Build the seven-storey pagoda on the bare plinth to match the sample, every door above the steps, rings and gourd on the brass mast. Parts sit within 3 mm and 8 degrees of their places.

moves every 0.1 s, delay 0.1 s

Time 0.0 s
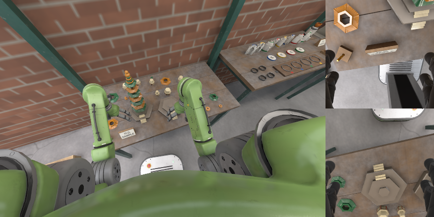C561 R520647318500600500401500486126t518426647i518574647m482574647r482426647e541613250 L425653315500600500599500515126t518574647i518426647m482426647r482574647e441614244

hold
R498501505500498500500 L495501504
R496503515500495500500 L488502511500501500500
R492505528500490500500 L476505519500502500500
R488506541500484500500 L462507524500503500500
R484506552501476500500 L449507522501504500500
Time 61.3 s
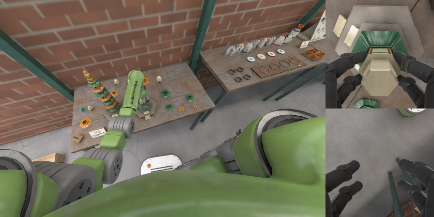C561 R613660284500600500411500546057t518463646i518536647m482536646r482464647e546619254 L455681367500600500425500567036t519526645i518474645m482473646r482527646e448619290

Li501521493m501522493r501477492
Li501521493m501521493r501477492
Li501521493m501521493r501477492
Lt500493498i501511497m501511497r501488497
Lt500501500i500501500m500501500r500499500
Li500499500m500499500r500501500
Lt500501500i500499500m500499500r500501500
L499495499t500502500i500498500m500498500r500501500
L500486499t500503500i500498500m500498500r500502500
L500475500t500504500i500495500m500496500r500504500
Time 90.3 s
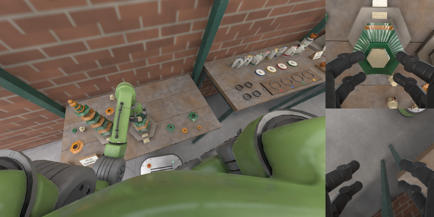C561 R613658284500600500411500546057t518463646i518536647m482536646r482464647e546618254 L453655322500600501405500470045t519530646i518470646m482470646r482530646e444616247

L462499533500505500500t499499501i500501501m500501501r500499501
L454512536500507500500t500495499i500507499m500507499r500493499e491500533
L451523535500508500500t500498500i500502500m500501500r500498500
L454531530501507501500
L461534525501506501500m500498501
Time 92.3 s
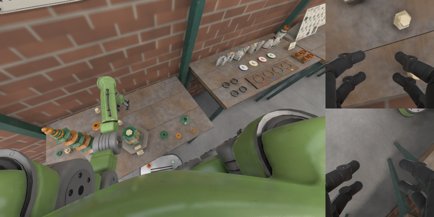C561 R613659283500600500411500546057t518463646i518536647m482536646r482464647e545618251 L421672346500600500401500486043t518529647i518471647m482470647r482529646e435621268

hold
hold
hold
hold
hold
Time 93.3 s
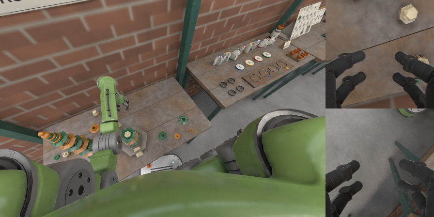C561 R613658284500600500411500546057t518463646i518536647m482536646r482464647e546618254 L421672347500600501401500486043t518529647i518471647m482470647r482529646e436621272

L480511506500502500500
L466517510500503500500
L454521513500505500500
L448523514501506500500
L449522513501506501500
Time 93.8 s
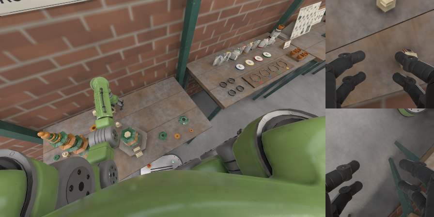C561 R613658284500600500411500546057t518463646i518536647m482536646r482464647e546618254 L405680352501600499400501492043t518529647i518471647m482470647r482529646e430621278

L458517510501505501500
L470512506501503501500
L485506503
L495502501
hold
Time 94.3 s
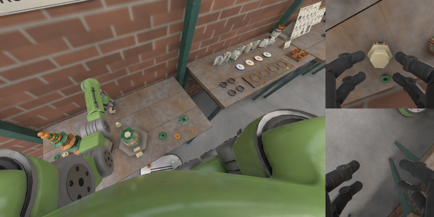C561 R613658284500600500411500546057t518463646i518536647m482536646r482464647e546618254 L388687356501600500400501498043t518529647i518471647m482470647r482529646e420618286

hold
hold
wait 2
L501499500
hold
hold
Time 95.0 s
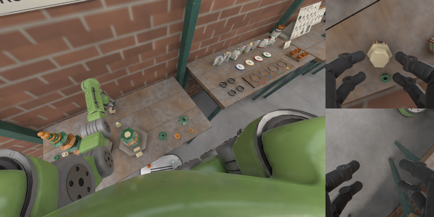C561 R613658284500600500411500546057t518463646i518536647m482536646r482464647e546618254 L389686356500600500400500498043t518529647i518471647m482470647r482529646e420618286

hold
L500509499500501500500
L500519499500502500500
L500527499500502500500
L500529499t500497500i500503500m500503500r500497500
L500525499t500491500i500508500m500509500r500492500
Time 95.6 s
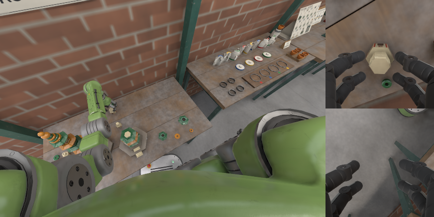C561 R613658284500600500411500546057t518463646i518536647m482536646r482464647e546618254 L389694356501600500400501500043t518529647i518471647m482470647r482529646e420619287

L500518499t500498500i500502500m500503500r500498500
L500509499t500493498i500511497m500511497r500489497
Lt500487496i500519494m500519494r500481494
L500500499500501501500t500482494i500525491m500525491r500475491
Lt500484494i500523491
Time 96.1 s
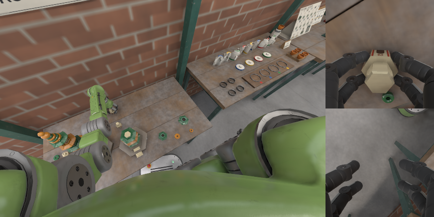C561 R613658284500600500411500546057t518463646i518536647m482536646r482464647e546618254 L388702356500600500400500500029t519522646i518478646m482477646r482523646e420620288

hold
hold
L500491500
L500481500500499500500
L500470500500497500500
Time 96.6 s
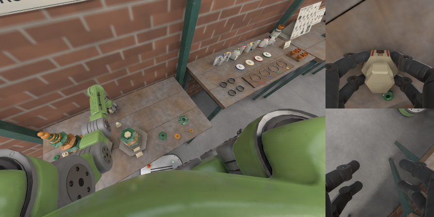C561 R613658284500600500411500546057t518463646i518536647m482536646r482464647e546618254 L389699356500600500400500501027t519522646i518478646m482478646r482522646e420620288

L499460499500494499500
L497450500500490499500
L496444501500486500500
L495442501499483500500
L494442501499483499500
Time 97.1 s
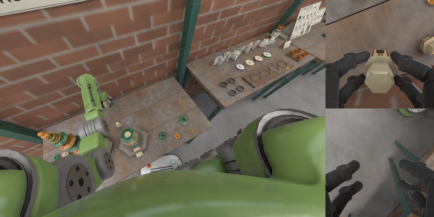C561 R613658284500600500411500546057t518463646i518536647m482536646r482464647e546618254 L387675356499600501401500483027t519522646i518478646m482478646r482522646e420616286

L494447501499485499500
L495453501499488500500
L496464500499492500500
L497474500500495499500
L498486500e497493502
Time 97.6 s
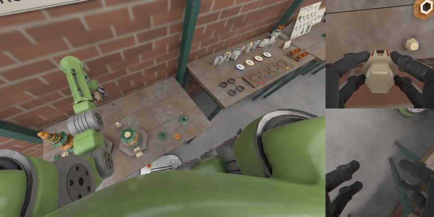C561 R613658284500600500411500546057t518463646i518536647m482536646r482464647e546618254 L385651357500600500407500462027t519522646i518478646m482478646r482522646e418603288

Le499499501
L500500499499500500500
hold
hold
hold
B495500497
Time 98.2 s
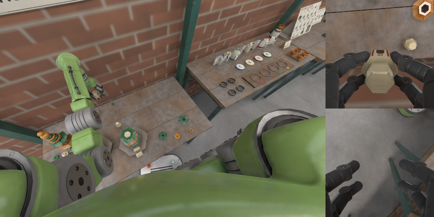C561 R613658284500600500411500546057t518463646i518536647m482536646r482464647e546617254 L385648357500600500408500461027t519522646i518478646m482478646r482522646e418600289

B487501491
B477502484
B468503478
B460504472
B452505467
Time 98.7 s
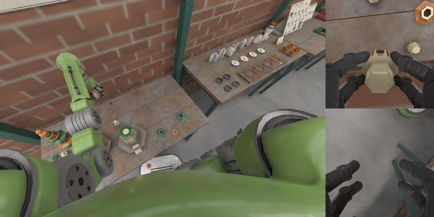C561 R613658283500600500411500546057t518463646i518536647m482536646r482464647e546617253 L385648356500600499408500461027t519522646i518478646m482478646r482522646e418600288

B446506462
B440507459
B436507456
B433507453
B431508452
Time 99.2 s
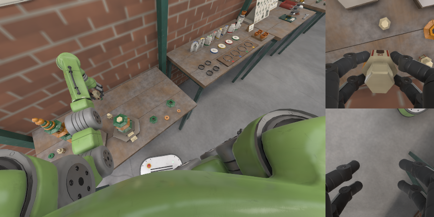C561 R613658284500600500411500546057t518463646i518536647m482536646r482464647e546617253 L385648357500600499408500461027t519522646i518478646m482478646r482522646e418600289

B430509452
B431508452
B435508454
B438507456
B442506459
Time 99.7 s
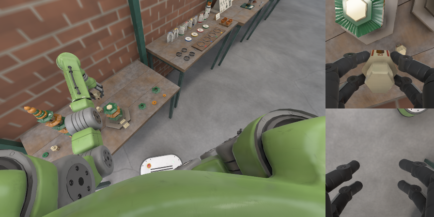C561 R613658284500600500411500546057t518463646i518536647m482536646r482464647e546617254 L384648357500600500408500461027t519522646i518478646m482478646r482522646e417600290

B448505464
B455505469
B463504474
B471503480
B481502487
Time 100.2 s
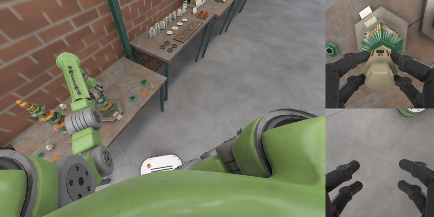C561 R613658284500600500411500546057t518463646i518536647m482536646r482464647e546618255 L384648357500600500408500461027t519522646i518478646m482478646r482522646e417601290

B490501493
hold
hold
hold
hold
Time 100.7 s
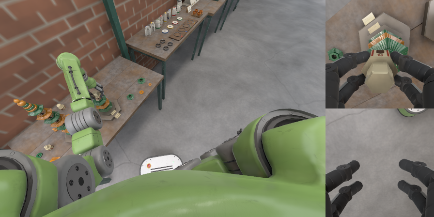C561 R613658284500600500411500546057t518463646i518536647m482536646r482464647e546617254 L385648357500600500408500461027t519522646i518478646m482478646r482522646e418600289

hold
L495502500500483500500
L489506503500467500500
L486508504500460500500
L487507503500461500500
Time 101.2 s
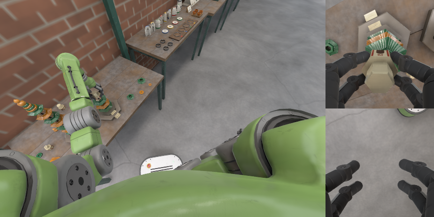C561 R613658284500600500411500546057t518463646i518536647m482536646r482464647e546617254 L382649358500600500420500440027t519522646i518478646m482478646r482522646e416599290

L492503501500475501500
Li501522492m501523491r501477491
hold
L501500500501500500500
Li501522491m501523491r501477491
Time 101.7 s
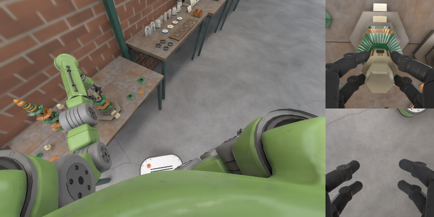C561 R613658284500600500411500546057t518463646i518536647m482536646r482464647e546617254 L379651359500600499447499415027t519522646i518478646m482478646r482522646e414597291

L500500499i501522491m501523491r501477491
Li501522491m501523491r501477491
Lt499485494i501522492m501523491r501477491
Li501522492m501522491r501477491
L500499498i501522492m501523491r501477491
Li501522491m501523491r501477491
Li501522491m501523491r501477491
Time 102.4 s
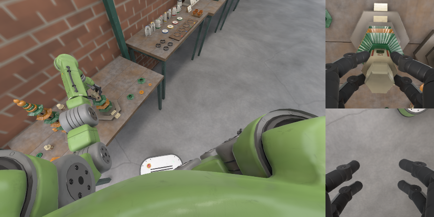C561 R613658284500600500411500546057t518463646i518536647m482536646r482464647e546617254 L379651359500600500447500415027t518522646i518478646m482478646r482522646e415597291

Li501522492m501523491r501477491
Li501522492m501523491r501477491
L501503500i501522492m501523491r501477491
L501509500i501522492m501523491r501477491
L500512500i501522492m501523491r501477491
L500511499i501522491m501523491r501477491
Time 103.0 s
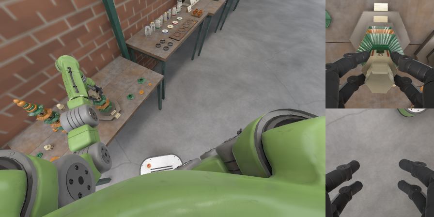C561 R613658284500600500411500546057t518463646i518536647m482536646r482464647e546617254 L379654359500600500447500415027t518522646i518478646m482478646r482522646e415598291

L500508499500500500500i501522491m501523491r501477491
L500507499i501522492m501523491r501477491
L500505499i501522492m501523491r501477491
Li501522492m501523491r501477491
Li501522492m501523491r501477491
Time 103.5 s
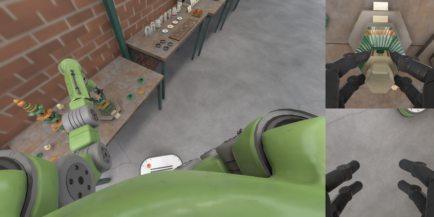C561 R613658284500600500411500546057t518463646i518536647m482536646r482464647e546617254 L379657359500600500447500415027t518522646i518478646m482478646r482522646e414600291

Li501522492m501523491r501477491
Li501522492m501523491r501477491
Lt500492497i501511496m501512496r501488496
L500500500t500500501i500501500m500501500r500499500
Lt500501500i500499500m500499500r500501500
Lt500501500i500499500m500499500r500501500
L500495499t500502499i500498500m500498500r500501500
L500486499t500502500i500498500m500498500r500502500
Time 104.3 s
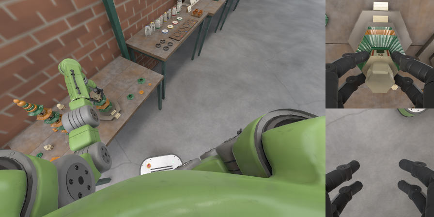C561 R613658284500600500411500546057t518463646i518536647m482536646r482464647e546617254 L379657359500600500447500415032t519524646i518476646m482476646r482524646e414600291

L500475499t500504500i500496500m500496500r500504500
L501466499t500504500i500496500m500496500r500504500
L500465495i500496500
L499472489t500502500m500498500r500502500
L497483477
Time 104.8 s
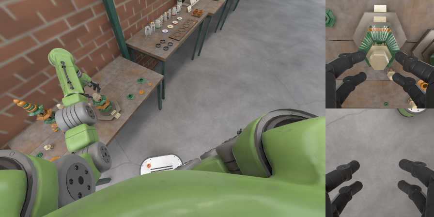C561 R613658284500600500411500546057t518463646i518536647m482536646r482464647e546617254 L379642358500600500447500415042t519529646i518471646m482471646r482529646e414593291

L496493463499499499500e504507475
L493502451499498499500
L491509443
L489514439499498500500
L487517439
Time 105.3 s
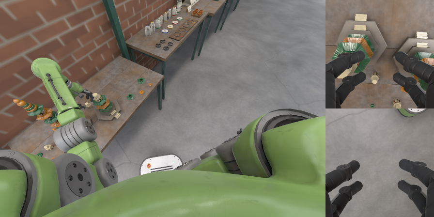C561 R613658284500600500411500546057t518463646i518536647m482536646r482464647e546617254 L375641335500600500449500414044t519530646i518470646m482471646r482530646e417597276

L484519440499498499500
Re500499500 L482521441499498499500e507520468
L479522442499498500500
L476522443499498500500
L472522446499498500500
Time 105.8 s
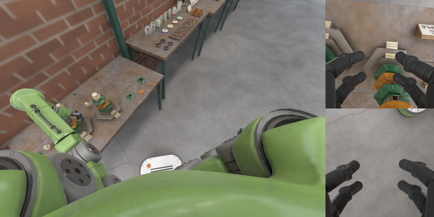C561 R613657284500600500411500546057t518463646i518536647m482536646r482464647e546616254 L365650304500600501452501412044t519530646i518470646m482471646r482530646e422606257

L469524449499498500500
L465525451
L462525454499498501500
L459526457
L457527460
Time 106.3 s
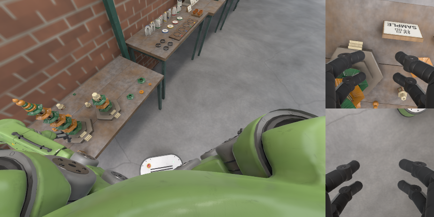C561 R613657284500600500411500546057t518463646i518536647m482536646r482464647e546616254 L347663278501600500455501411044t519530646i518470646m482471646r482530646e417614249

L455528464500499501500
L453530466500498501500
L454530470
L458528474499499502500
L465524479
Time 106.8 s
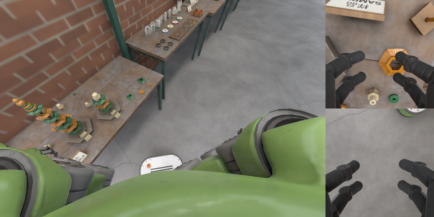C561 R613657284500600500411500546057t518463646i518536647m482536646r482464647e546616254 L323678260502600500457501410044t519530646i518470646m482471646r482530646e400617246

L473519485
L483512492
L493505496
hold
hold
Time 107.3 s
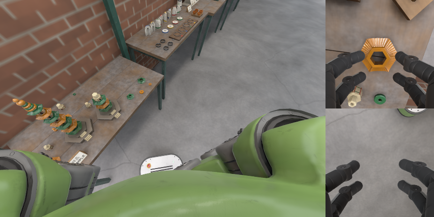C561 R613657284500600500411500546057t518463646i518536647m482536646r482464647e546616254 L313685255501600500457500410044t519530646i518470646m482471646r482530646e389615245

hold
hold
L500501501
L500502502
hold
hold
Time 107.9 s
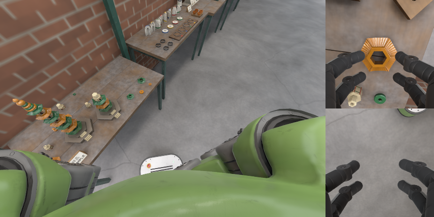C561 R613657284500600500411500546057t518463646i518536647m482536646r482464647e546616254 L313685255500600500457500410044t519530646i518470646m482471646r482530646e389615245

hold
L498509501500499500500
L496519502501498500500
L496526503501497501500
L496529503500497501500t500498500i500502500m500502500r500498500
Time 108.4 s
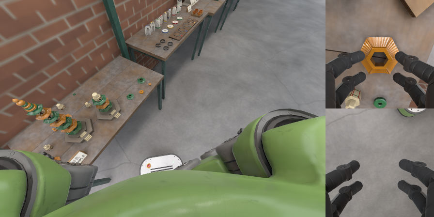C561 R613657284500600500411500546057t518463646i518536647m482536646r482464647e546616254 L312691256501600500459501409044t519530646i518470646m482471646r482530646e387615245

L498525502t500492500i500507500m500508500r500492500
L500517500t500499500i500502500m500502500r500498500
L501509499t500493498i500512497m500512497r500488497
Lt500501500i500503500m500499500r500501500
Lt500498500i500503500m500503500r500497500
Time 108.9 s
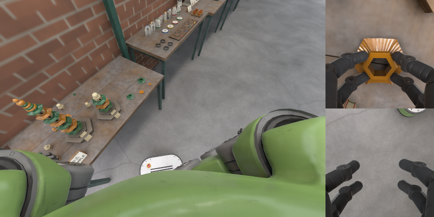C561 R613657284500600500411500546057t518463646i518536647m482536646r482464647e546616254 L311700257500600500461500408033t519524646i518476646m482476646r482524646e384616246

Lt500491498i500513497m500514497r500486497
Lt500483494i500524491m500525491r500475491
Lt500481493i500528489m500528489r500472489
hold
Lm500527489
L501501499
L501493499
L501481500
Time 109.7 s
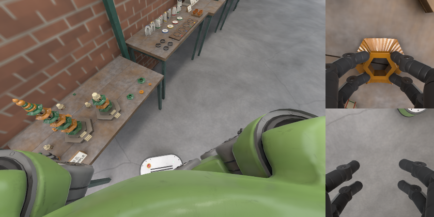C561 R613657284500600500411500546057t518463646i518536647m482536646r482464647e546616254 L311699257499600500461500408030t519523646i518477645m482478646r482523645e385616246

L504466501
L510457503
L520457508
L531462513500501499500
L543471520500502499500e537507504
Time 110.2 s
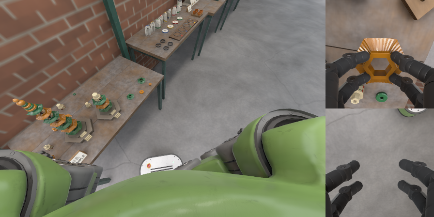C561 R613657284500600500411500546057t518463646i518536647m482536646r482464647e546616254 L316682258499600500461500408029t519523646i518477645m482478646r482523645e392616246

L551477526500502499500e542510504
Re500500500 L554482531500502499500e542505504
L554484535500502498500
L552484539500502498500
L548483542500502498500
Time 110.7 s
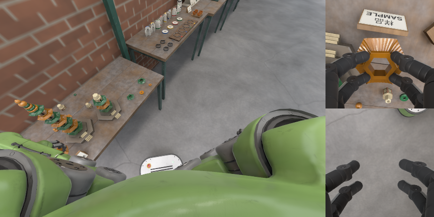C561 R613659284500600500411500546057t518463646i518536647m482536646r482464647e546618254 L341672272498600500458499409029t519523646i518477645m482478646r482523645e414621247

L543480545501503499500
L539476548501503499500
L534473550
L529471552500503498500
L524469554
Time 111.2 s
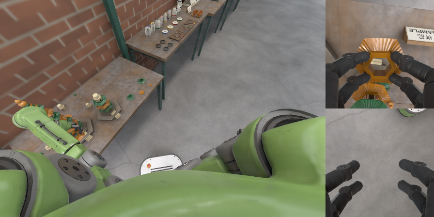C561 R613659284500600500411500546057t518463646i518536647m482536646r482464647e546618254 L363660297498600500454499411029t519523646i518477645m482478646r482523645e424615252

L520468555501503499500
L516469557501503499500
L512471558501503500500
L510474560501502500500e486479542
L509480561501502500500
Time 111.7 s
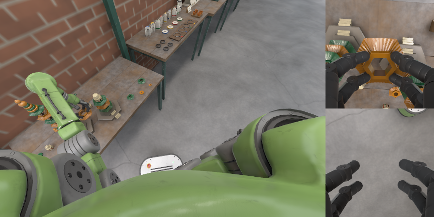C561 R613659284500600500411500546057t518463646i518536647m482536646r482464647e546618254 L373644326499600500450499414029t519523646i518477645m482478646r482523645e419601268

L508488559501502500500
L507496554
L507504542502501500500
L506507528
L503505513
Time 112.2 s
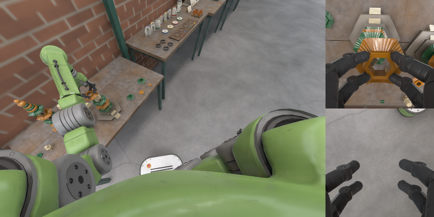C561 R613658284500600500411500546057t518463646i518536647m482536646r482464647e546618254 L378639355500600499447499415029t519523646i518477645m482478646r482523645e414592289

L501502504
hold
L500500499
hold
hold
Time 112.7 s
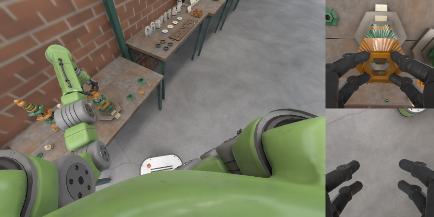C561 R613658284500600500411500546057t518463646i518536647m482536646r482464647e546618254 L379640359499600501447501415029t519523646i518477645m482478646r482523645e414592292

L500500498
hold
L500499498
hold
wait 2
L500505499500501500500
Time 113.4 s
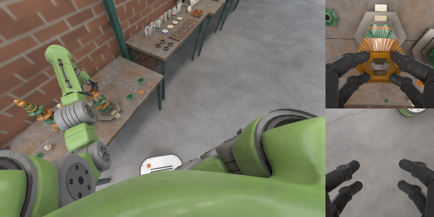C561 R613658284500600500411500546057t518463646i518536647m482536646r482464647e546618254 L379640359499600501447501415029t519523646i518477645m482478646r482523645e414592291

L500509499
L500510499
L500509500
L500512500
L500515499
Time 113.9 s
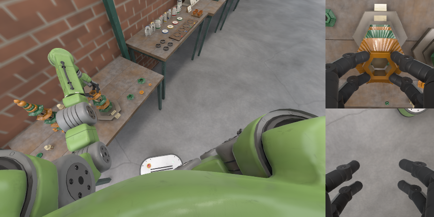C561 R613658284500600500411500546057t518463646i518536647m482536646r482464647e546618254 L378644359500600501447500415029t519523646i518477645m482478646r482523645e414594291

L500514499
L500512499
hold
L501502499
L501501499t499483493i501526489m501526489r501473489
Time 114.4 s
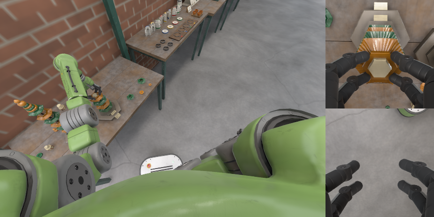C561 R613658284500600500411500546057t518463646i518536647m482536646r482464647e546618254 L378651359500600501446500416029t519523646i518477645m482478646r482523645e414598291

Li501526489m501526489r501473489
Lt499487496i501520493m501520493r501480493
Lt500495499i500507498m500507498r500493498
L500500499t500501500i500499500m500499500r500501500
Lt500501500i500499500m500499500r500501500
L500499499t500502500i500499500m500499500r500501500
L500490499t500502500i500498500m500498500r500502500
L500481498t500503500i500497500m500497500r500503500
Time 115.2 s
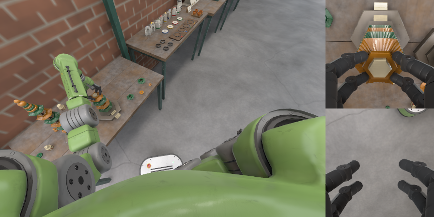C561 R613658284500600500411500546057t518463646i518536647m482536646r482464647e546618254 L379650359500600501446500416035t519525646i518475646m482475646r482525646e415598291

L499476491i500497500m500496500r500503500
L497477480t500499500i500500501m500499500r500500501
L494480467499500500500t500499500
L493485458i500501500
L493490460499501500500r500500501
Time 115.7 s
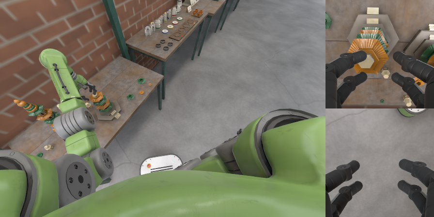C561 R613658284500600500411500546057t518463646i518536647m482536646r482464647e546618254 L377639349499600501447500415038t519527646i518473647m482473646r482527647e415594285

L495493470r500501500
L497497484
Lt499501501
L500501499
hold
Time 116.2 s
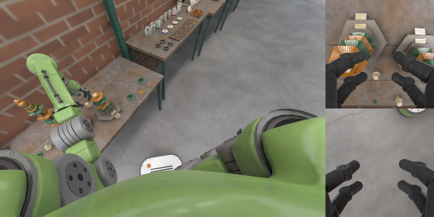C561 R613658284500600500411500546057t518463646i518536647m482536646r482464647e546618254 L375636339499600501446500416038t519527647i518473646m482473646r482528647e417595277

hold
B503500501
B509500504
B516499506
B522499509
B528499511
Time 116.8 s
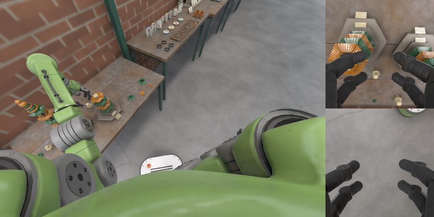C561 R613658284500600500411500546057t518463646i518536647m482536646r482464647e546618255 L375636339499600501446500416038t518528647i518473646m482473646r482528647e417594278

B534499513
B539499515
B544499518
B548499520
B552499521
